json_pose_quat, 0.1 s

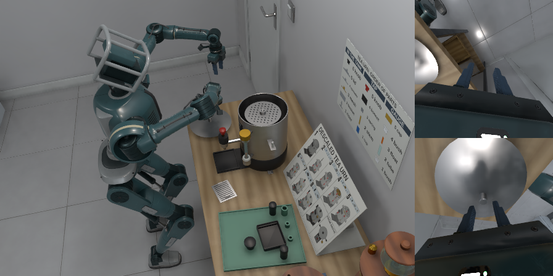R 386 151 68, -15 27 -95, -87 -50 0, 40. L 489 417 132, 1 0 -100, 65 76 1, 44. Base. Camera 287 -1345 1432, 3 70 -71, 98 -16 -11
{"right": {"position": [0.386, 0.151, 0.068], "rotation": [0.079, -0.856, 0.493, 0.134], "gripper": 0.040}, "left": {"position": [0.489, 0.417, 0.132], "rotation": [0.004, 0.348, 0.937, 0.003], "gripper": 0.044}, "base": [0.000, 0.000, 0.000]}

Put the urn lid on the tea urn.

{"right": {"position": [0.386, 0.151, 0.053]}, "left": {"position": [0.490, 0.417, 0.132]}}
